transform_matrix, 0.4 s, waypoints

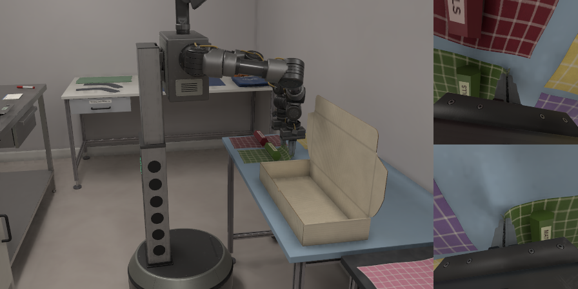R 534 -166 38, 3 6 -100, -100 5 -3, 2. L 543 -26 38, 2 -6 -100, 100 -5 3, 2. Base. Camera -221 -1989 776, 20 92 -34, 98 -21 -1
right matrix: -0.048 -0.998 0.033 0.534 -0.997 0.050 0.060 -0.166 -0.062 -0.030 -0.998 0.038; gripper: 0.002
left matrix: 0.051 0.998 0.025 0.543 0.997 -0.050 -0.058 -0.026 -0.057 0.028 -0.998 0.038; gripper: 0.002
base: 0.000 0.000 0.000

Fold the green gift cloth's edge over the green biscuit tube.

right matrix: -0.040 -0.989 0.142 0.510 -0.996 0.052 0.077 -0.166 -0.083 -0.138 -0.987 0.067; gripper: 0.003
left matrix: 0.058 0.990 0.127 0.519 0.995 -0.048 -0.084 -0.023 -0.077 0.131 -0.988 0.068; gripper: 0.003
